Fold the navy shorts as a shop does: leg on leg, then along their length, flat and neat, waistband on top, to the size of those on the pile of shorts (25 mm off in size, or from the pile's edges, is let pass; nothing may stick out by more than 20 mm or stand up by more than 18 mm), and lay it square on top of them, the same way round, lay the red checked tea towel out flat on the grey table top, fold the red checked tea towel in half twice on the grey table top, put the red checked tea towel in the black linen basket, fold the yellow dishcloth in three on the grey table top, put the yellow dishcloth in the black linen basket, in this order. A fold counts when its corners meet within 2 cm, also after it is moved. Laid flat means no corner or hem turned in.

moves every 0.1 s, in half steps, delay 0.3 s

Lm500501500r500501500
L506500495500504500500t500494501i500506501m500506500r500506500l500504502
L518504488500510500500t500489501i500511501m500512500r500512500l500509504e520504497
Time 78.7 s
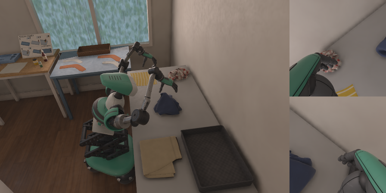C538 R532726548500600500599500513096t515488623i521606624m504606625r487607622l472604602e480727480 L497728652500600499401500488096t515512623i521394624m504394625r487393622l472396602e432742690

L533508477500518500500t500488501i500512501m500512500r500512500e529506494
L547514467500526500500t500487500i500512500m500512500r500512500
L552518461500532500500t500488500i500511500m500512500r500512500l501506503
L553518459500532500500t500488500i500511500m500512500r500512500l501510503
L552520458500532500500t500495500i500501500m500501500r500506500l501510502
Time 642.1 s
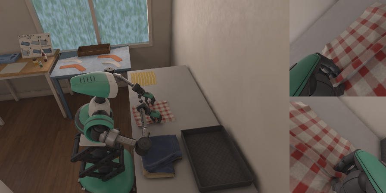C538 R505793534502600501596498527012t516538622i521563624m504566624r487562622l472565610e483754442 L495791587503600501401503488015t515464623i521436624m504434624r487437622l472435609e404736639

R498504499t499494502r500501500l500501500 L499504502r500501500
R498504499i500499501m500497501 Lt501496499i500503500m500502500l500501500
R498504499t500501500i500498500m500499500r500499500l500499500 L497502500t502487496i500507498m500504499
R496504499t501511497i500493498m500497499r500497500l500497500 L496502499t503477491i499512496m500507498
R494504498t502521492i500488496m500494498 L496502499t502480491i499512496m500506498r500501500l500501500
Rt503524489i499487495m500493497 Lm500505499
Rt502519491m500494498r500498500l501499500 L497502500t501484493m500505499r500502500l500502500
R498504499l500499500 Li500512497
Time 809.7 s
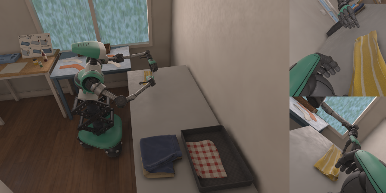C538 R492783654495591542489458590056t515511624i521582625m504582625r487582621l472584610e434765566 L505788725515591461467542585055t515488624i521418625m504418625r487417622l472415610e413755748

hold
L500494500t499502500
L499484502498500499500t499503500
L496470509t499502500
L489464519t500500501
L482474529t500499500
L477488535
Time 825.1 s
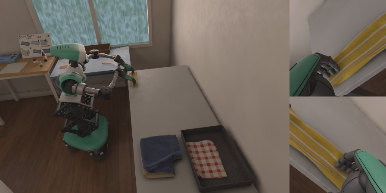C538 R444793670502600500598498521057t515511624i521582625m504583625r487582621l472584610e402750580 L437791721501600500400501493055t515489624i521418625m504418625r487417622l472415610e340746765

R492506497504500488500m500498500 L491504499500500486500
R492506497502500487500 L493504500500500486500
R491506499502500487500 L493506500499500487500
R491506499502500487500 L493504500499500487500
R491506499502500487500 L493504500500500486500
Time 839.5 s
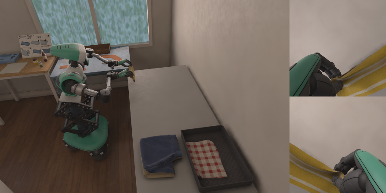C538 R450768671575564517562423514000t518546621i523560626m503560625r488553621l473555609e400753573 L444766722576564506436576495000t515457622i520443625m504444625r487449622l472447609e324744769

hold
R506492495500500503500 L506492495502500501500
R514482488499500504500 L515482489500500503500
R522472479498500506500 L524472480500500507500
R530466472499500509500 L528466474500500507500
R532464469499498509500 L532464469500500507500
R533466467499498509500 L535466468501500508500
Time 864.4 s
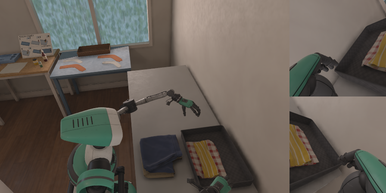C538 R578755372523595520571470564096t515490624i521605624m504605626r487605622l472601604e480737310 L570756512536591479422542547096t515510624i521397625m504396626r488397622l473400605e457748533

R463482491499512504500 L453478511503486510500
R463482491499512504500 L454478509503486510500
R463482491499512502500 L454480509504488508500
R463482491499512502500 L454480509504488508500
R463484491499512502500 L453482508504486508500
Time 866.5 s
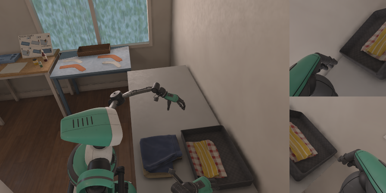C538 R557745366523597511586474545096t515488623i521604625m504606626r487607622l472604602e464731298 L543745517525597494407526525096t515512623i521394624m504394625r487393622l473398603e433737545

hold
hold
hold
hold
hold
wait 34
done
